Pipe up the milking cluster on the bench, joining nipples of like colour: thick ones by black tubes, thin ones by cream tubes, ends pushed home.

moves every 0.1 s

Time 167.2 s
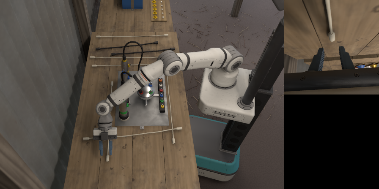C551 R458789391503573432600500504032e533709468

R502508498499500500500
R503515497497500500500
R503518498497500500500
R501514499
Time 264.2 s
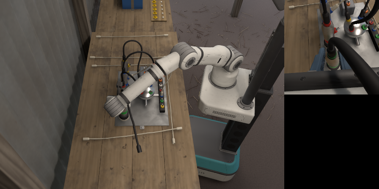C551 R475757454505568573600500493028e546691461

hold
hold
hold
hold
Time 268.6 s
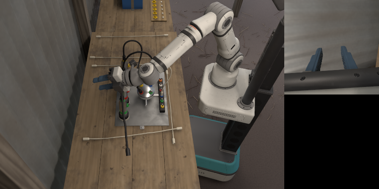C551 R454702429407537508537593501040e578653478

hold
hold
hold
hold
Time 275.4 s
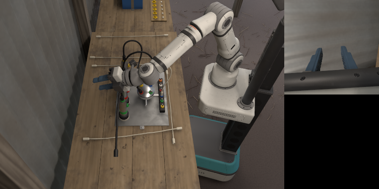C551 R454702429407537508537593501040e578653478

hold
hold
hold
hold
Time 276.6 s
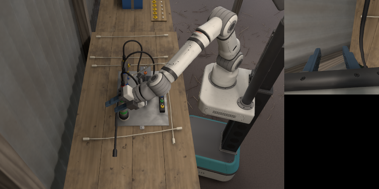C551 R470713404420559493558581511047e581655471

R518525462501490485500
R517528462501490485500
R512533464501490486500
R508537466501490487500
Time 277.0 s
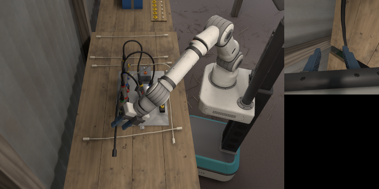C551 R477725388435574483571567522047e577661464

R504537471500492489500
R501534477500494492500
R497529485500496495500
R495523491500498497500
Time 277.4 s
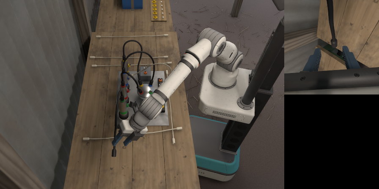C551 R477740377447582479576557530047e570670456

R496513496
R499504499
hold
hold
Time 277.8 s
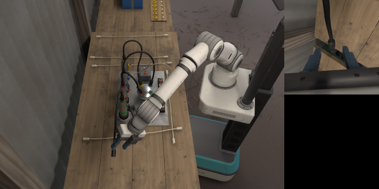C551 R476743376448582478577557530047e568672455

hold
hold
R492507498501501500500
R485514497502503500500
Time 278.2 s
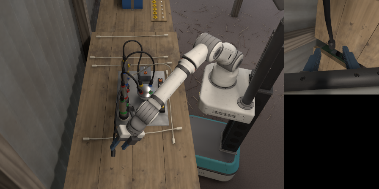C551 R474745376448583480577556530047e567673454

R484517496502503500500
R489514497501502500500
R494512498
R495511498
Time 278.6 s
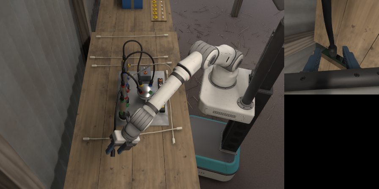C551 R470751374447583482578556529047e563680451

R497508499
hold
hold
R500499500500500500460
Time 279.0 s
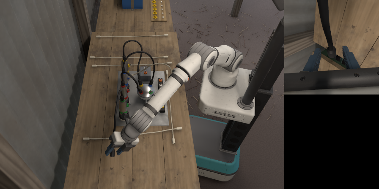C551 R469752374447583482578556529047e563681450

R500500500500500500460
R500500500500500500460
R500500500500500500460
R500500500500500500465
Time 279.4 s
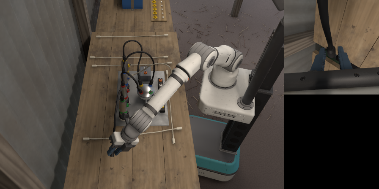C551 R469752374447583482578556529022e563682450

hold
hold
hold
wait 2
R506491507501500500500
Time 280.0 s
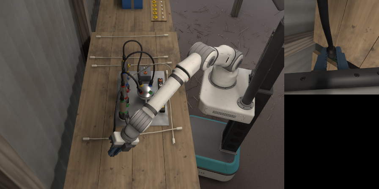C551 R469752375447583482578556529018e563682450

R513483515503500501500
R522476526507501501500
R528476535510501501500
R531479542513502502500
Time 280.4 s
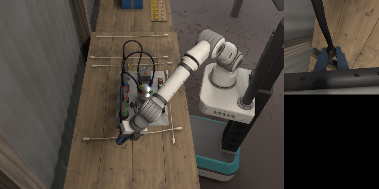C551 R479743387445583491577554534018e570670456

R532482547515502504500
R530488550517502505500
R528494552519502505500
R525500551520502505500
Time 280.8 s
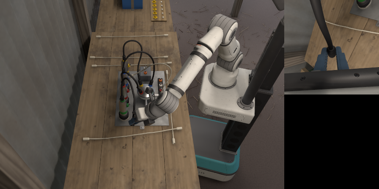C551 R492739408440579513574549545018e581658465

R523503549519502506500
R521506547519501507500
R521507545519500507500
R519507544519499507500
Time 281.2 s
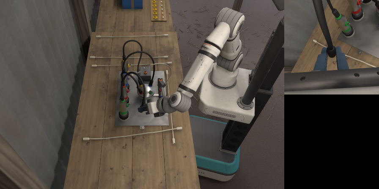C551 R501742427432566534570542558018e587653469

R518508543519498506500
R518508543519497506500
R518510543519496506500
R517512543518496506500
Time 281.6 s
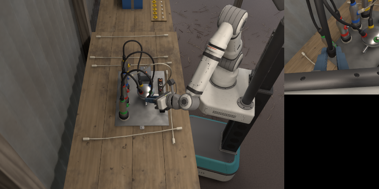C551 R509747446425548546563530572018e590651471

R515514543518495505500
R514517544519495504500
R513521546519495502500
R510526546518496500500
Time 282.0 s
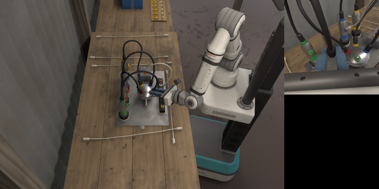C551 R514755465419531550556512582018e588653469

R507530545517497498500
R505531540515498497500
R503530534512499496500
R500527524507500497500
